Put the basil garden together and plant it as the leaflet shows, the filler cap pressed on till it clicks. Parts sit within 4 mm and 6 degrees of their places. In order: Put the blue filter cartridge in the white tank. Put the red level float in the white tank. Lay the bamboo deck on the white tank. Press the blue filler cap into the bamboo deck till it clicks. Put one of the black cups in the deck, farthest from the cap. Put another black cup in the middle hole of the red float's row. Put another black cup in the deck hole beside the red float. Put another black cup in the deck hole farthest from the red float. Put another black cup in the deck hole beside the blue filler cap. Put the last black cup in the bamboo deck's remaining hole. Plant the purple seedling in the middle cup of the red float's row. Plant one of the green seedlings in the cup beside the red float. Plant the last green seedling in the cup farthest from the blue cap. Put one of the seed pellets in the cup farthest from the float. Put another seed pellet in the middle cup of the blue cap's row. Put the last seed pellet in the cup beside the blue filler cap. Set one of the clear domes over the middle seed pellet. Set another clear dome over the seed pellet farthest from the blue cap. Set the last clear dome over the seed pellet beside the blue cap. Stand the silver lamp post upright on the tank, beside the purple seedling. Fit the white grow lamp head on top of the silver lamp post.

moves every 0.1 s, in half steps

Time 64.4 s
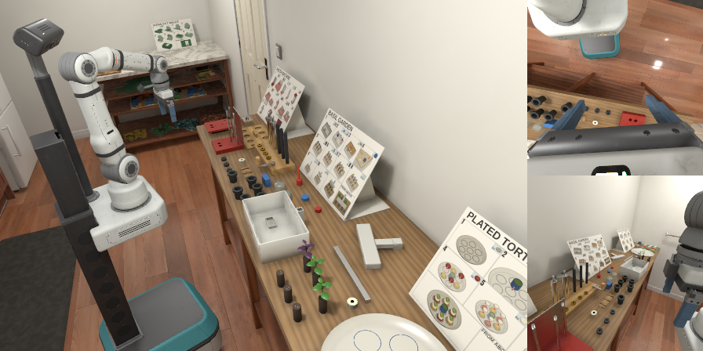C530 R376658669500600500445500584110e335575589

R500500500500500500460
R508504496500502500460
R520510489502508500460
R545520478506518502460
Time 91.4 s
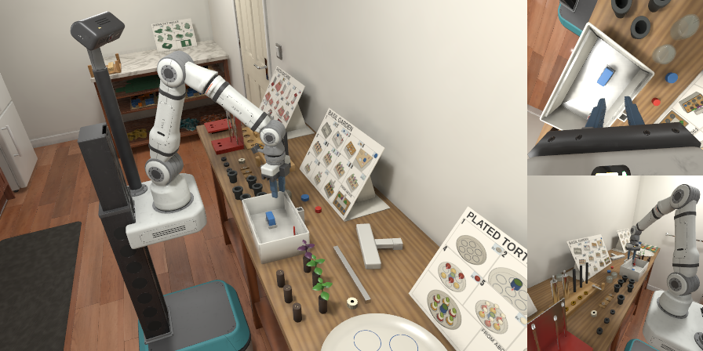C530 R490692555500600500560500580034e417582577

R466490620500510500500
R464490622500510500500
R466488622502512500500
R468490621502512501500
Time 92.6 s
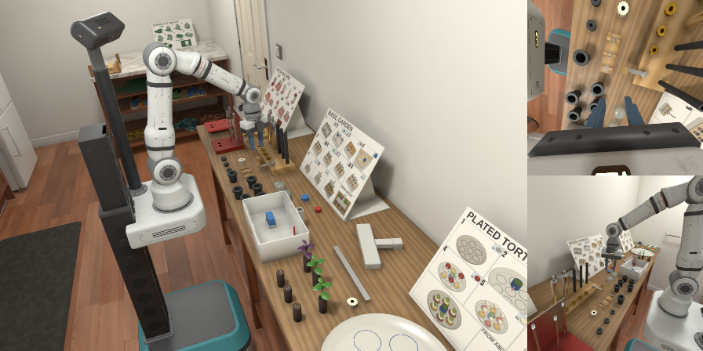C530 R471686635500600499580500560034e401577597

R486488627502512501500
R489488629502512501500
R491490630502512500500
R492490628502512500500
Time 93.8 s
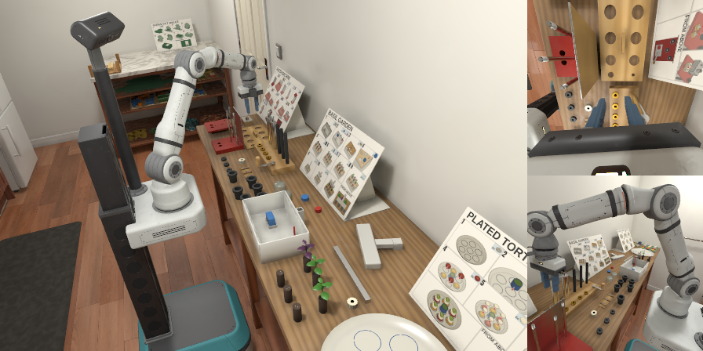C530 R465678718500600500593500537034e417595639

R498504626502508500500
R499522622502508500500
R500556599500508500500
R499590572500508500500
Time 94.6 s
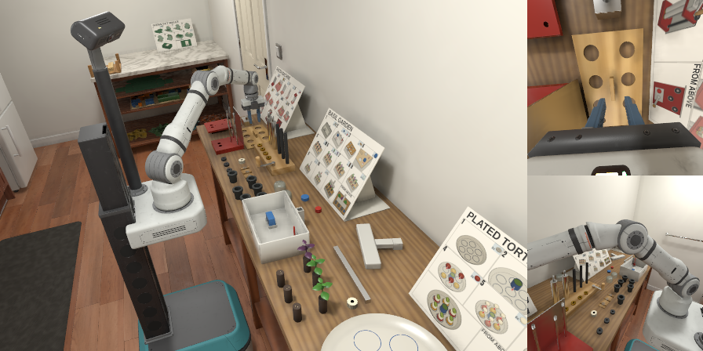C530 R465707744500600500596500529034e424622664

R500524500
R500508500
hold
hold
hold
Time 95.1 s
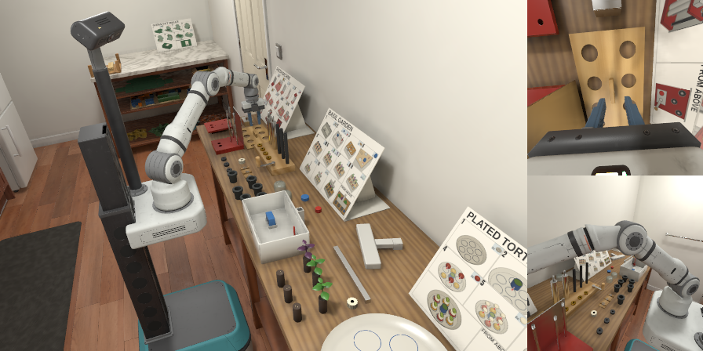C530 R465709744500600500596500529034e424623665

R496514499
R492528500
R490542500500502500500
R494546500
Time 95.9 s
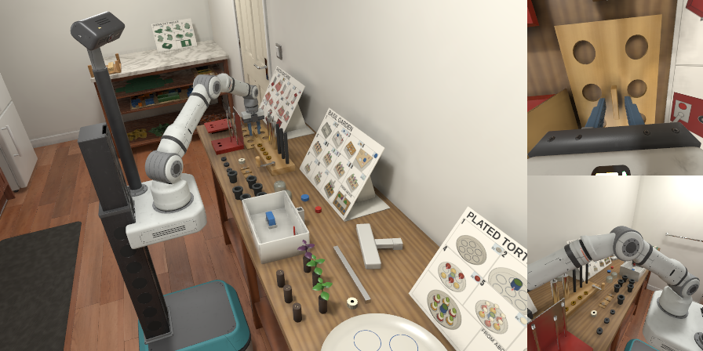C530 R463723744500600500596500528034e425627668

hold
hold
R500500500500500500466
hold
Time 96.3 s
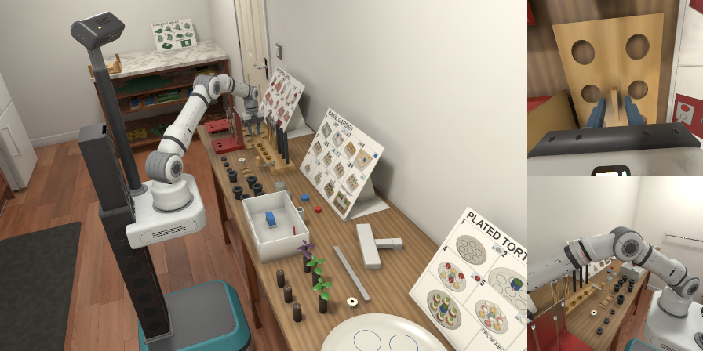C530 R463724744500600500596500528034e425628668

hold
hold
hold
hold
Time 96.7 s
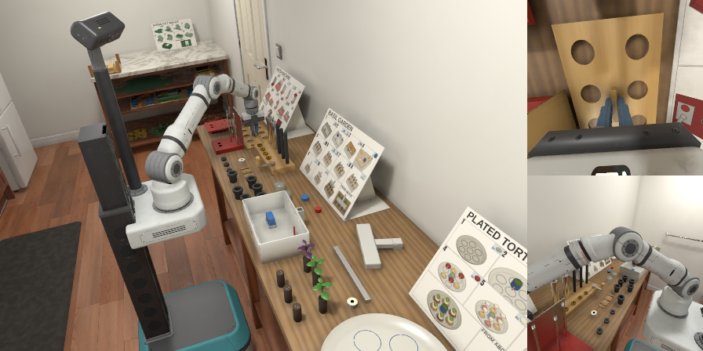C530 R463724744500600500596500528010e425628668

hold
hold
R502478501
R504454501
R508430500
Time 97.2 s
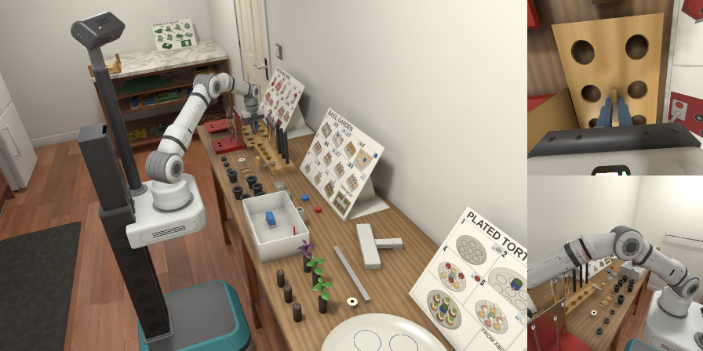C530 R463720745500600500596500528009e425626667

R509418502
R507420502
R504422501
R502406500
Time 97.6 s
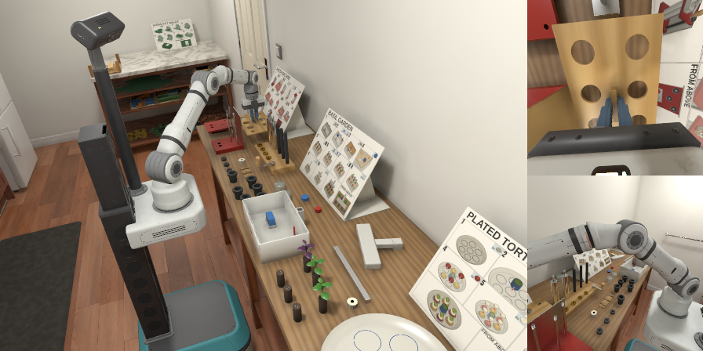C530 R465703745500600500596500528009e424621664

R500384500
R500376500
R500376498
R499376494
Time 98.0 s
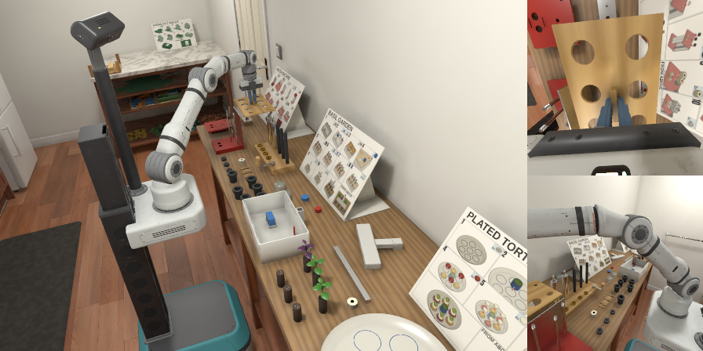C530 R465677745500600500596500528009e423617662

R498380484
R500404451
R502434415
R501468388500502500500
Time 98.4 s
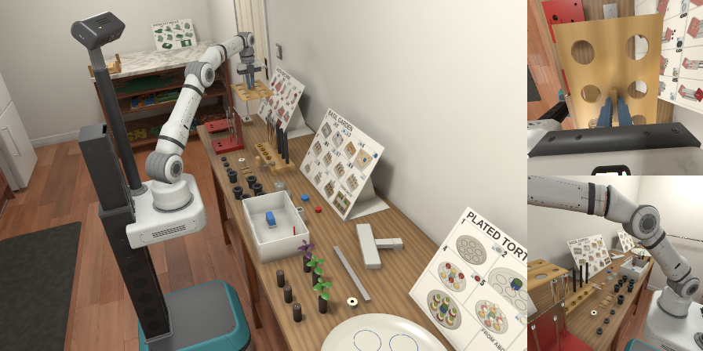C530 R465656735500600500596500529009e420607653

R501500378
R501520378
R501524378
R498524377
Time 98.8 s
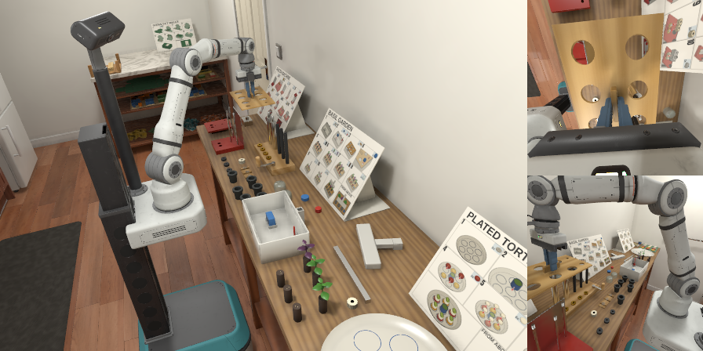C530 R466659708500600501596500528009e413589631

R499524379498502500500
R501524378
R501526378
R501526378
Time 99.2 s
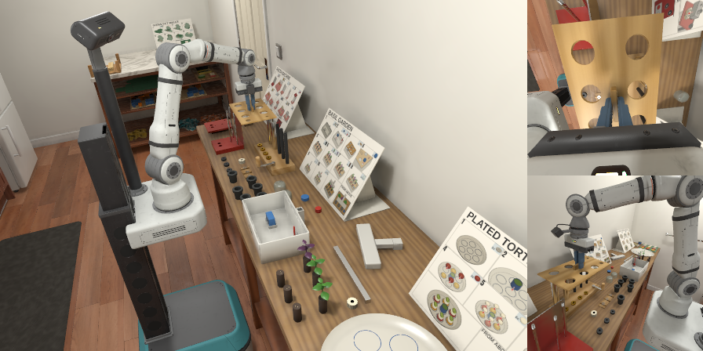C530 R466665682500600500596500527009e406581614

R501524378
R501524378498502500500
R501522388
R500514432
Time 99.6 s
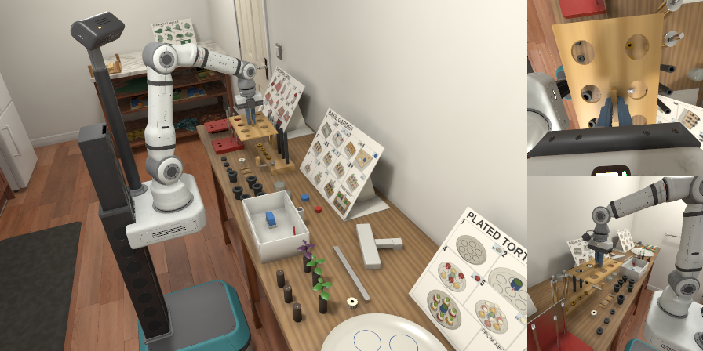C530 R467670656500600500597500526009e399577601

R501504477
hold
hold
R500508449
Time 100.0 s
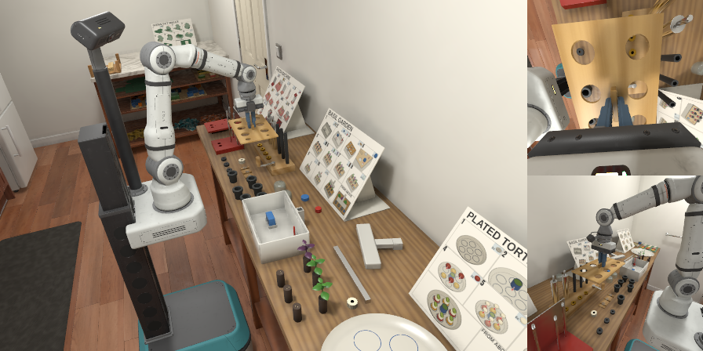C530 R467671653500600500597500526009e398577600

R501520397
R500524374502502500500
R501526378
R501526380
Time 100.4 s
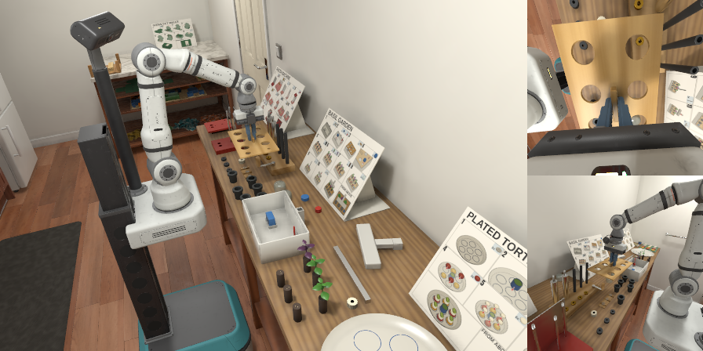C530 R467676629500600501597500525009e392575593

R500524376
R500524376498502500500
R501526378
R501526378
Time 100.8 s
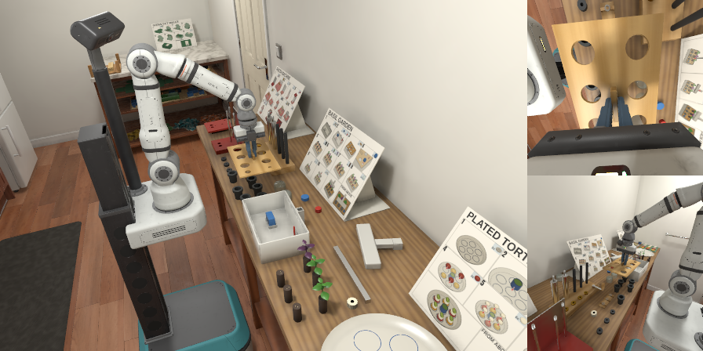C530 R467682602500600501597500525009e388575590

R502524376
R500524376
R502526376
R502526376496502501500
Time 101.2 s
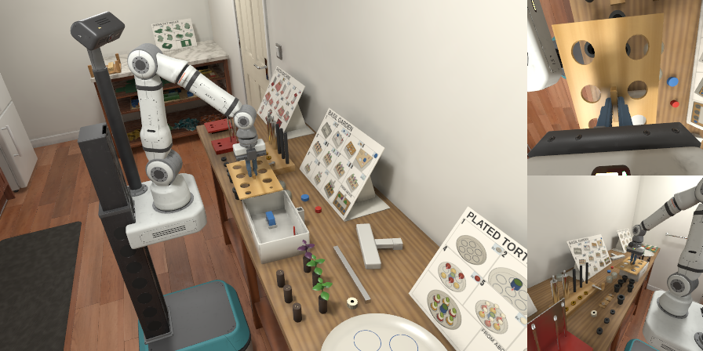C530 R468688576500600501597500524009e393575588

R503526378
R502524382
R502522390
R502516415
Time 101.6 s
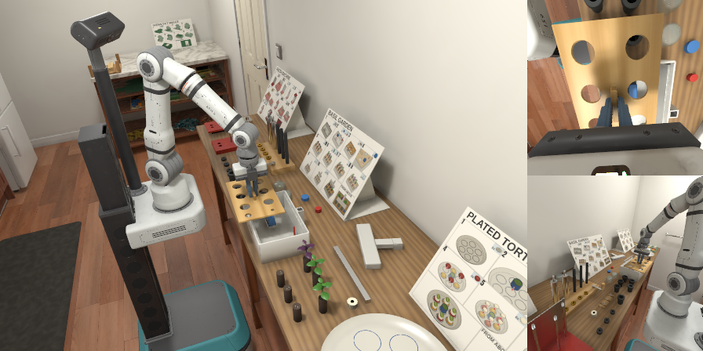C530 R468693550500600501597500524009e402577581

R501510446
R502504475
hold
hold
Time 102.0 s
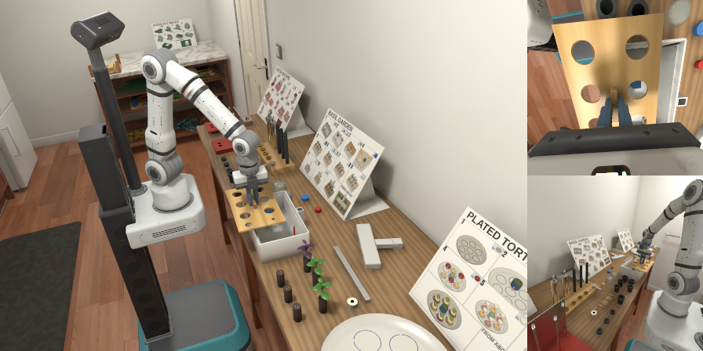C530 R469695543500600500597500524009e405578578

R500498500
hold
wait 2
R513500495
R529504491
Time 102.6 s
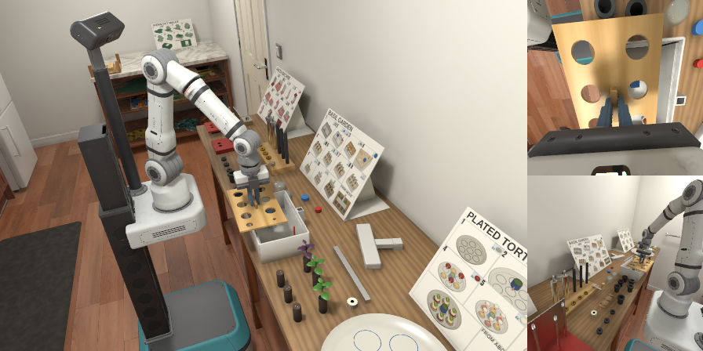C530 R470695542500600500597500524009e405578577

R546506485502500500500
R557508482
R557512482
R550516484500500498500
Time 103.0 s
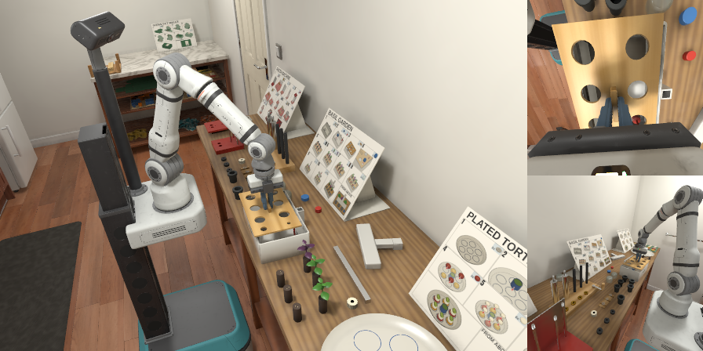C530 R482698539500600501597500524009e415581573

R529524491
R508528498
R500524500
R500514500
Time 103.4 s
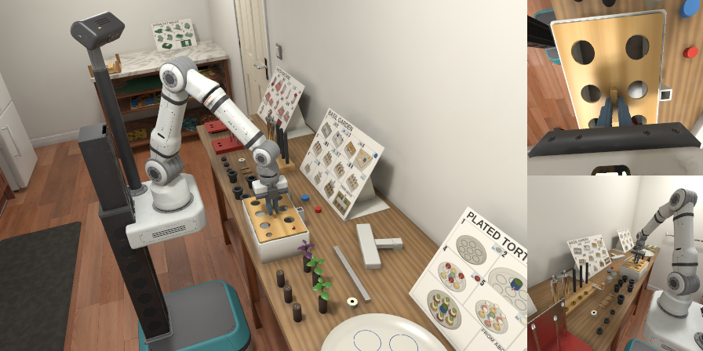C530 R485703538500600500597499524009e420584570

hold
R498500500
hold
hold
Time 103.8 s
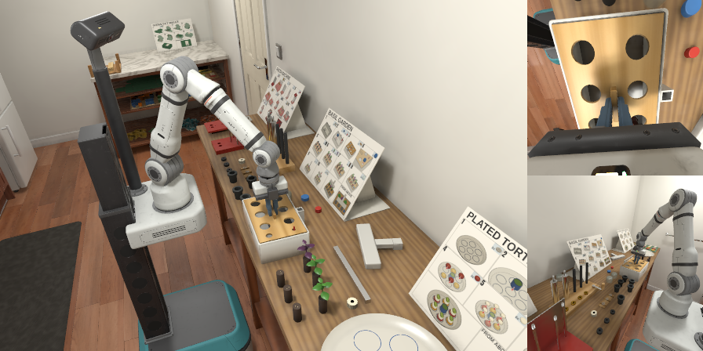C530 R484704538501600500597499524009e421584570

R500502500
R500504500
R500506500
R500504500
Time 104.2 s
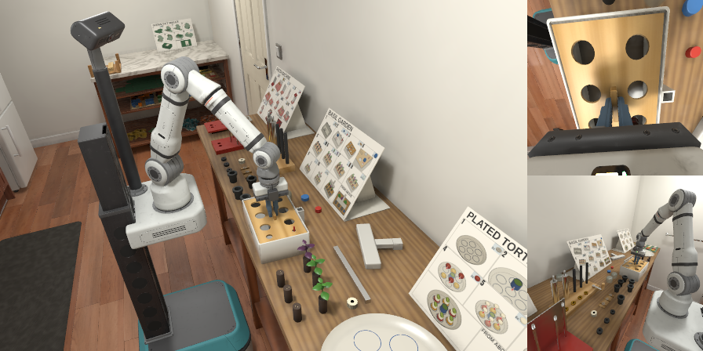C530 R484705538500600500597499524009e421584570

hold
hold
R500500500500500500515
hold
hold
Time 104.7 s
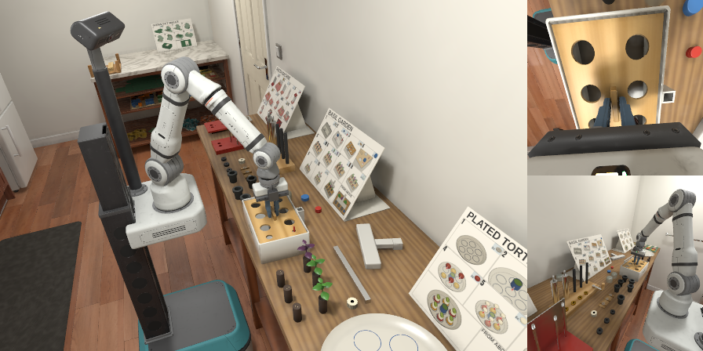C530 R485705538500600500597500524020e422585569

hold
hold
hold
R500490500
R500480500
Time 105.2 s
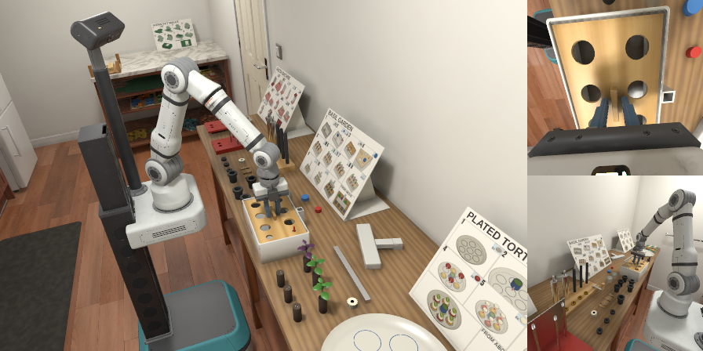C530 R485704538500600500597499524024e421584570

R498472500
R501468504
R514470521500498500500
R530476546500496500526
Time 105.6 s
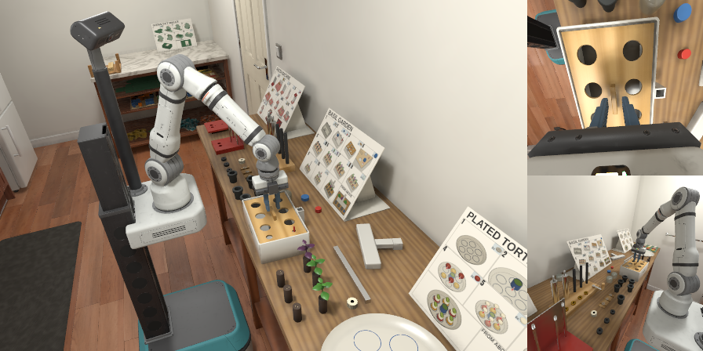C530 R486698540501600500597499524024e418583572

R549490574500490500500
R563502596500486500500
R568508607500484500500
R568512609500482500500
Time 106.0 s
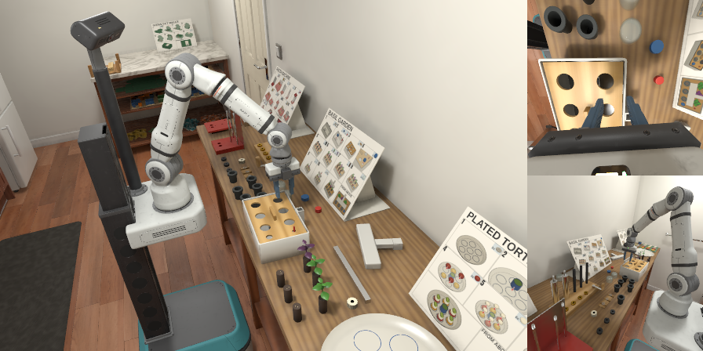C530 R498697559500600500594500533046e424584578

R570518606500482500500
R569526602502482500500
R559548590502484500500
R547566573502488500500
